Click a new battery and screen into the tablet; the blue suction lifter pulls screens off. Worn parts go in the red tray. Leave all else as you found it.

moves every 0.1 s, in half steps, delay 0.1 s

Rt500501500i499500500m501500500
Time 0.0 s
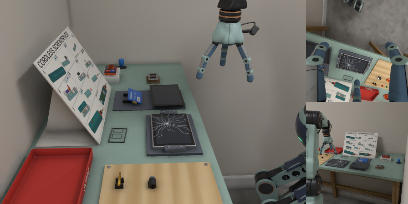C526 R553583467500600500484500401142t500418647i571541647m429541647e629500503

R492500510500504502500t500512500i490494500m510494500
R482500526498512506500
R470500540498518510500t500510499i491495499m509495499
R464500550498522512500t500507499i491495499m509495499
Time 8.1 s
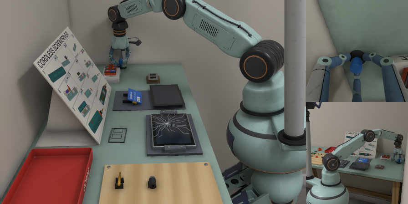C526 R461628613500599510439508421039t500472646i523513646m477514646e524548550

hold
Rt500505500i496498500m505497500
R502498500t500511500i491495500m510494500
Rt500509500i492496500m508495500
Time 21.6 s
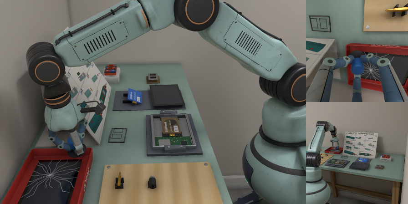C526 R451617421509598519454521414018t500484644i515509644m486509644e522531434

R582496562490500504500
R584498564490500502500
R584500564490500502500t500531478i464478468m536480469
R584500562492500504500
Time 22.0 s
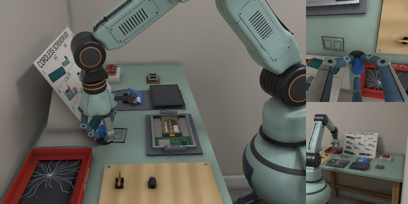C526 R468616434506599512453513413018t500484644i515508644m486509644e536514444

R584498562492500504500
R584498564490500502500
R582500564490500502500
R584500564492500504500
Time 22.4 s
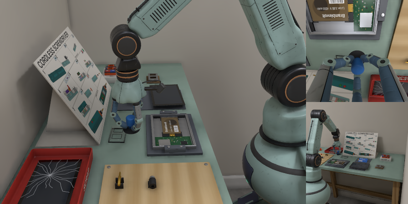C526 R488616450502600504453504412018t500484644i515508644m486509644e556501453

R584498562492500504500
R582498560490500504500
R578500560492500502500
R568506554494500502500
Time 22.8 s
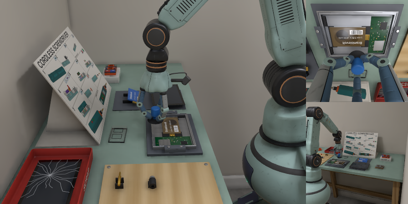C526 R504616461498600497453497412018t500484644i515508644m486509644e568496456

R554514542494500502500
R534524528496500502500
R518528514498500500500
R508518506
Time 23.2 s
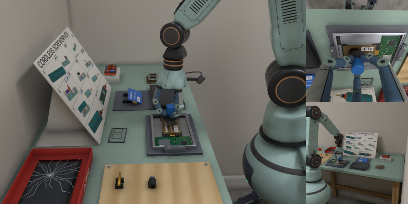C526 R514620469496600493453492412018t500484644i515508644m486509644e574495456

R502506502500500500500
hold
hold
R498510500
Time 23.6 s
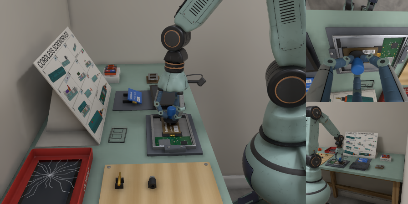C526 R515622469496600493453492412018t500484644i515508644m486509644e573495457

R498520500
R500520500
R500512498
R500506498502500498500t500530480i463479467m536479467
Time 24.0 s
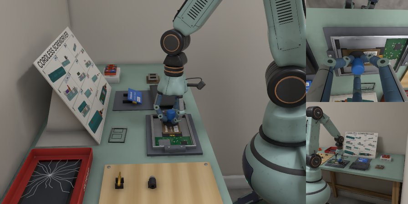C526 R515625469496600493453492412018t500484644i515509644m486509644e570496458

R498504498504500498500
R498498498504500498500
R500490498504500498500
R500482498504500498500
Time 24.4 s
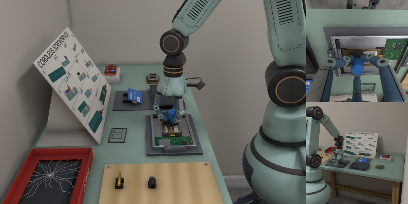C526 R515624469498600495453495412018t500484644i515508644m486508644e570496457

R500472500
R500466500496500502500
R500460502490500504500
R500470502
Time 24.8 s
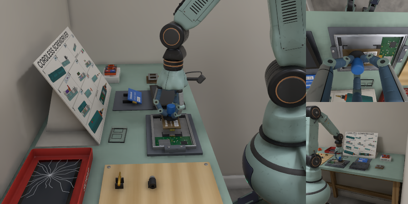C526 R515618469497600495453494412018t500484644i515509644m486509644e574495456

hold
hold
hold
hold
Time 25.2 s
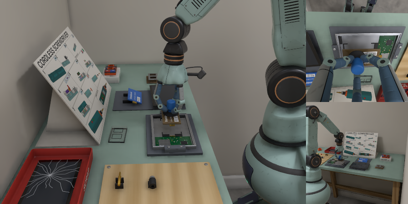C526 R514616469497600493453492412018t500484644i515509644m486509644e577494456

R484500480
R466500458
R448500440
R438500432
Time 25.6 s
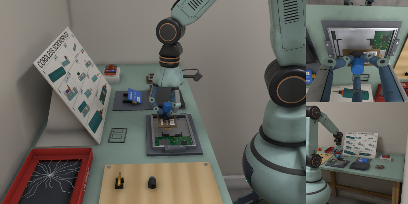C526 R510616463497600493453492412018t500484644i515509644m486509644e575494456

R432500426
R426500426
R422500426
R420500426498500502500
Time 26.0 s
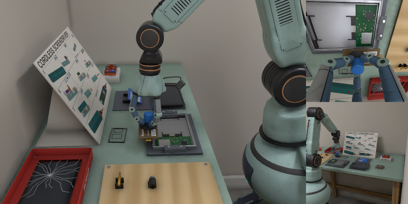C526 R494616447497600493453493412018t500484644i515509644m486509644e565497455

R420500430
R416500432
R414500436
R412500438
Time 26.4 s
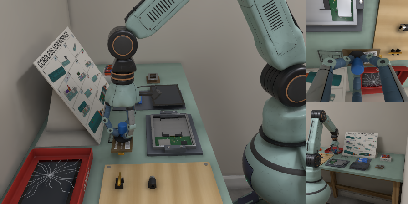C526 R474616431497600493453492412018t500484644i515509644m486508644e547506449

R412500440
R410502442
R408502446
R412504452i464479468m536480468
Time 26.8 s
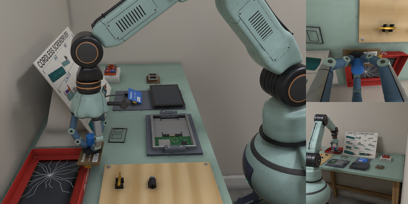C526 R455616418497600493453492412018t500484644i515509644m486508644e532517442

R426518462
R444530472
R468536484
R488538494
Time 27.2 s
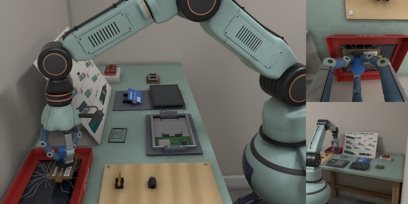C526 R442621411497600493453492412018t500484644i515509644m486509644e522529438

R498534500
R500526500502500500500
R500514496512500494500
R498510492522500488500
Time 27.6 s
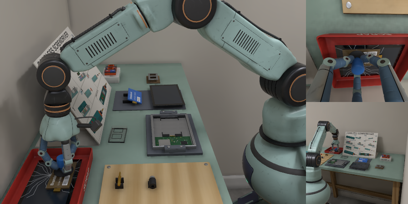C526 R442626411497600494453494412018t500484644i515509644m486509644e521531437

R496510490528500484500
R496508490530500484500
R496510490528500484500
R496510490524500486500
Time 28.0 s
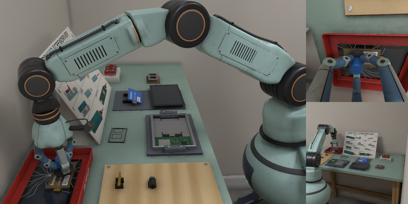C526 R441625410508599514454516413018t500483645i515508644m486508644e515544429

R498510494516500492500
hold
hold
hold
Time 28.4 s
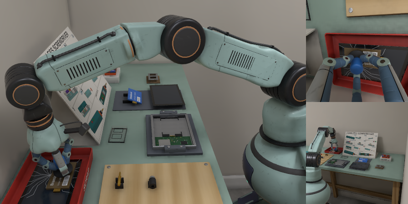C526 R441625409511597520454523414018t500483645i515508644m486508644e514548426

R500486498
R504464500
R518454512
R536462526498500500500
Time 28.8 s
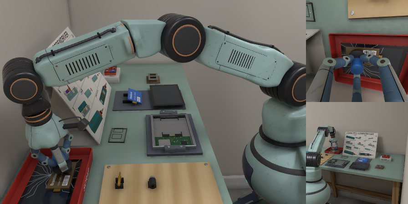C526 R442619410511597521455524414018t500483645i515508644m486508644e515544427

R554478544496500502500
R568492562496500502500
R574498576494500502500
R572498586494500504500
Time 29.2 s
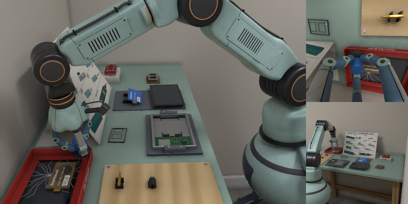C526 R456616422509598517454520413018t500483645i515508644m486508644e527524437

R564498592494500504500
R556498596494500502500
R550500600494502500500
R546500604496502502500
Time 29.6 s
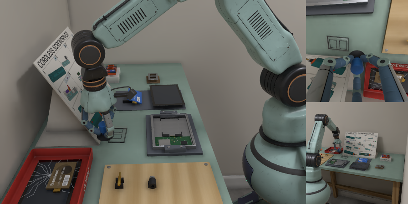C526 R467616440506599513454515413018t500483645i515508644m486508644e536514445

R540500604496500502500
R534498606494500502500
R528500606494500502500
R526500608496500504500
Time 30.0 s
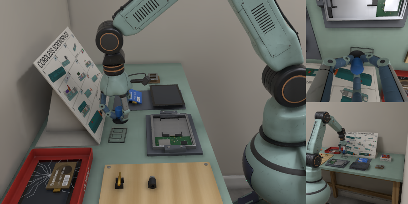C526 R476616466504600508453509412018t500483645i515508644m486508644e545507457

R524500610496500504500
R520498610496500502500
R518500610496500502500
R514500610496500504500
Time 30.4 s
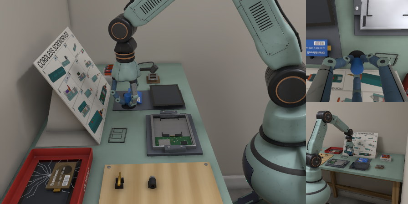C526 R480616490502600503453504412018t500483645i515508644m486508644e548506465

R512500610496502504500
R510500608496502502500
R508502596496500502500
R506506580496500502500
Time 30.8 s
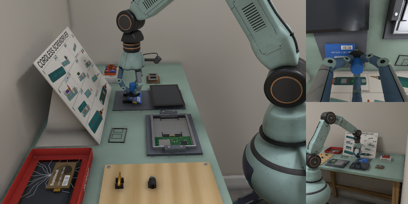C526 R482616510499600500452500412018t500483645i515508644m486508644e547508472

R504518554498500502500
R502526530500500502500
R500518512
R500508504500500500500
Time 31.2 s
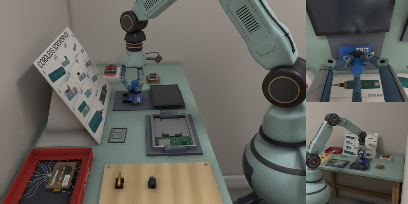C526 R483620520498600498452497412018t500483645i515508644m486508644e544512479

hold
hold
R500514500504500500500
R500526502508498500500t500531479i463479467m536479468
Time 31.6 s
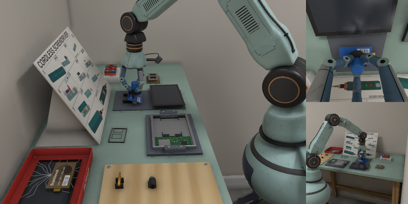C526 R483621521498600498452497412018t500483645i515508644m486508644e544512479

R500526502
R500516500
R500514500
R500508500
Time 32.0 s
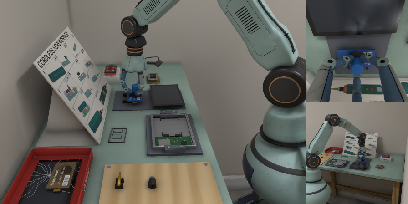C526 R483624521497600501453499412018t500483645i515508644m486508644e543513479

R504488494
R510468482
R524464458
R540474436
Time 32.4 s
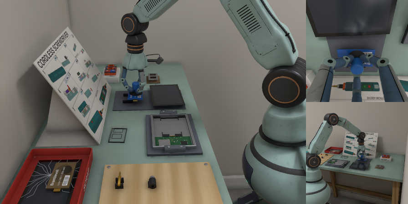C526 R484620518498600501453500412018t500483645i515508644m486508644e545511477

R548486422
R552494412
R552498412
R554498412
